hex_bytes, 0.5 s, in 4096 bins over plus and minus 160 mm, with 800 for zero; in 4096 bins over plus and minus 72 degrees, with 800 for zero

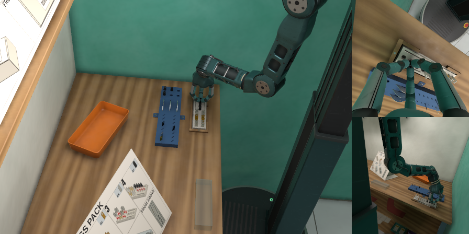R 184 1252 1393, 0 100 0, -6 0 -100, 6, tips 0 -12 151, 9 5 152, -10 5 152. Base. Camera 1292, 4 70 71, 100 -6 0

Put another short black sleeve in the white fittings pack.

80080084B800800800FFF800800800800800800800800800800800800
